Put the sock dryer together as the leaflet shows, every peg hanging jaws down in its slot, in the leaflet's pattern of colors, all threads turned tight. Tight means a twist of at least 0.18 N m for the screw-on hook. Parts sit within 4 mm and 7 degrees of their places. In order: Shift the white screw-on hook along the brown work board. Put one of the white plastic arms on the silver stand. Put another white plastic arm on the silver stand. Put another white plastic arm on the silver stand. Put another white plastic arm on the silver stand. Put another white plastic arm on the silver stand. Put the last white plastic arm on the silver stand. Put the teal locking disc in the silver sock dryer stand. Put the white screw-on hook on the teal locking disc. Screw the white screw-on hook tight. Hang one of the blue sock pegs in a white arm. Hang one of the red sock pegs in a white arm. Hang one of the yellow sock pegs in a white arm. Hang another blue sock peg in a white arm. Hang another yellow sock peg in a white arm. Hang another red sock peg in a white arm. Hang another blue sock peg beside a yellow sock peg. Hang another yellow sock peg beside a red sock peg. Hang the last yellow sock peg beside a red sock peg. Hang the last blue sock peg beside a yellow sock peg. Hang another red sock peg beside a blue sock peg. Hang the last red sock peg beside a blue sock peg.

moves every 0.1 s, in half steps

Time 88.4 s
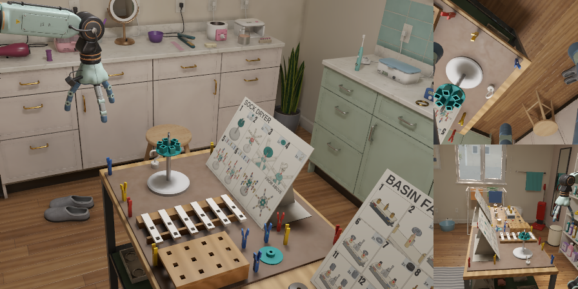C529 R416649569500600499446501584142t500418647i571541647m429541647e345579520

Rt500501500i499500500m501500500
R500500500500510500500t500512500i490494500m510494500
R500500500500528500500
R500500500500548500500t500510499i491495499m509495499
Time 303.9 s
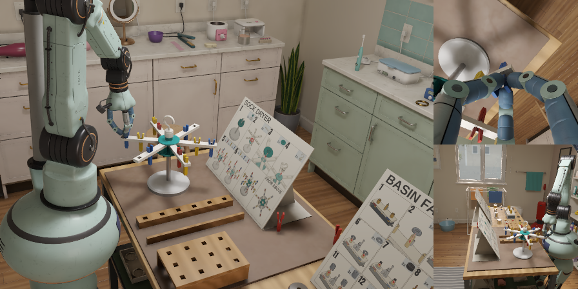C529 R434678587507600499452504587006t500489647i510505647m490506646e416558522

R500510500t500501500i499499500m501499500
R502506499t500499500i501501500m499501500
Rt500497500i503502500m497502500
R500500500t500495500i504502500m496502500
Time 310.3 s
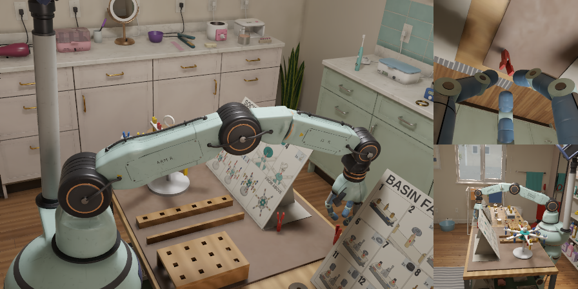C529 R605700511501600508462493592021t500481647i516509647m484509647e520620489

R501500502
hold
R501504502500502500500
R500512500500512500500
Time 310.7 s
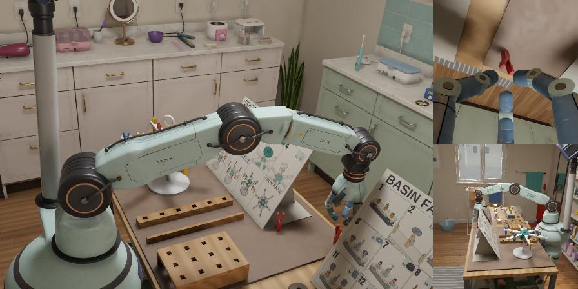C529 R605700511501600508463493593021t500481647i516509647m484509647e520620489

R500522500500524500500
R500534500502532499500
R500542500502534499500
R500540500500522500500
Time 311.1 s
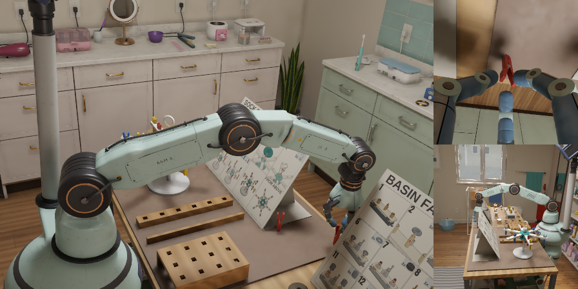C529 R605708511504600508485492599021t500481647i516509647m484509647e520621489

R500532500
R500518500
hold
hold
Rt500506500i495497500m504497500
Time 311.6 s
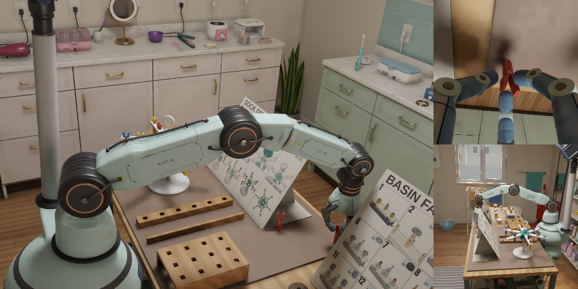C529 R605711511504600508486492599020t500482647i516509647m484509647e521623490

hold
Rt500506500i495497500m505497500
Rt500506500i495497500m505497500
Rt500506500i495497500m505498500
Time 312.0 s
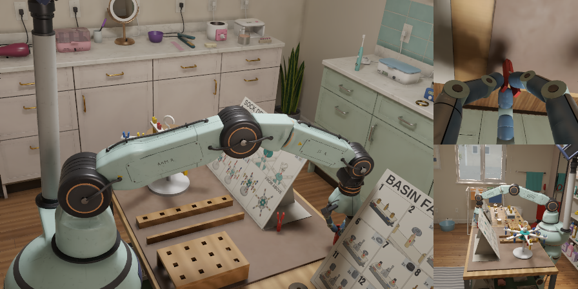C529 R605711511504600508486492599008t500489647i510506647m489506647e521623490

Ri495497499m503499499
Rt500504498i495497497m505497497
Rt500504497i494497496m506496496
Ri495497496
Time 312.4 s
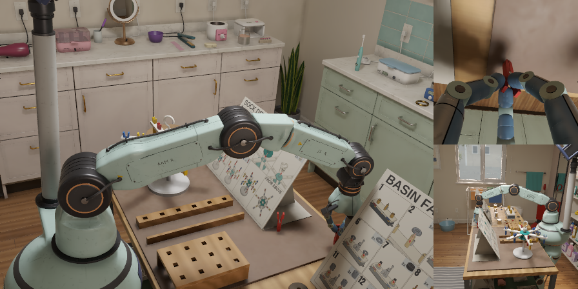C529 R605711511504600508486492599006t500490647i510506647m490506647e521623490

hold
Rm505497497
hold
hold
R498478501
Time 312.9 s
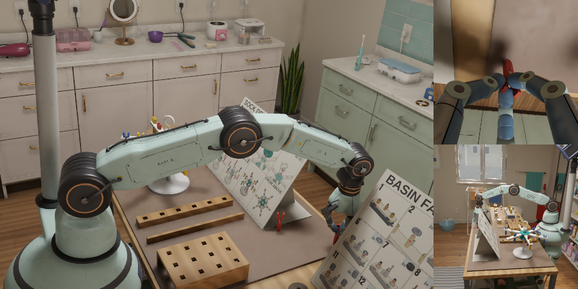C529 R605711511504600508486492599006t500490647i510506647m490506647e521623490

R490456502500502500500
R463444510500506500500
R431440518500510500500
R408444524500512500500
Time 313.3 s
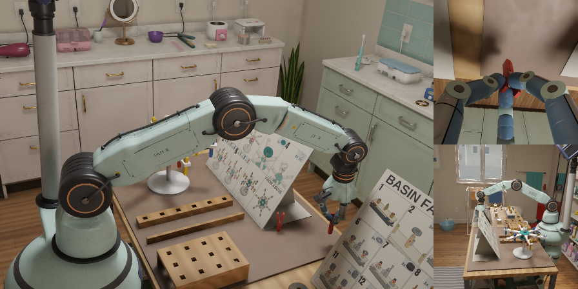C529 R597700513505600508490492599006t500490647i510506647m490506647e514608490

R394454528500512500500
R389460530499514503500
R389462530499514503500
R390462530501514502500
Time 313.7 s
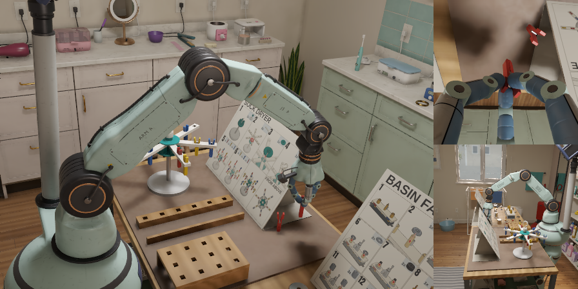C529 R573691520506600507500492600006t500490647i510506647m490506647e497586492

R387460531501516502500
R387458531499516503500
R389456530499516503500
R393454531501516502500
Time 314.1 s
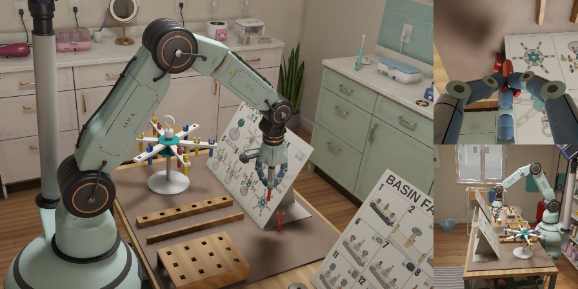C529 R549682526507599507512492599006t500490647i510506647m490506647e478572491

R393454531501516502500
R392454529501516502500
R390454530501518502500
R390454530501518502500
